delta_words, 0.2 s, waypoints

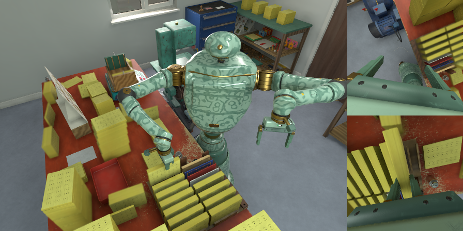R -79 940 632, 0 100 -1, -44 1 90, 24. L 405 744 601, -4 97 -24, -99 0 16, 110. Base. Camera 1156, -3 68 73, 100 4 0

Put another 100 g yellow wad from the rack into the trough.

R up 50 tipaway 0 close 3 L right 0 B500500500
